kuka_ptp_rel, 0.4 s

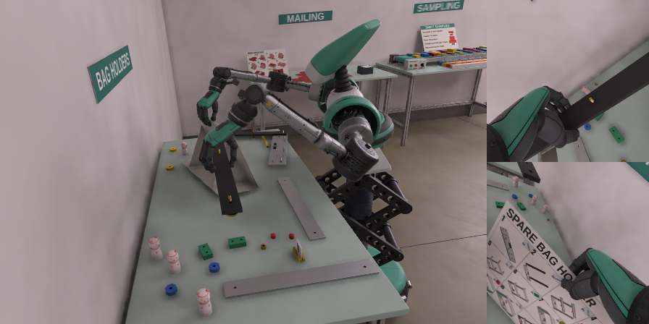R joints 111 19 -80 67 96 -70 -4, 619 27 266, 0 0 -100, 59 81 0, 0, tips 16 42 123, 18 55 124, 4 52 124, -12 49 121, -27 52 108. L joints 67 86 -19 90 77 -91 14, 472 544 318, 0 0 -100, -97 -26 0, 40, tips 15 -17 124, 21 -72 126, 4 -72 126, -13 -72 122, -28 -67 109. Torso joints 195. Base. Camera 276 1367 717, 14 -89 -43, -99 -13 -7

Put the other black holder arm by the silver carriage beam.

R: PTP_REL {A1 0.40, A2 7.25, A3 1.44, A4 10.04, A5 0.14, A6 -1.70, A7 3.41}
L: PTP_REL {A1 0.00, A2 -0.04, A3 -0.02, A4 -0.07, A5 -0.03, A6 0.02, A7 -0.04}
L: GRIP(25.0)
L: SET_index({index_x 0.3, index_y 1.0, index_z -1.0})
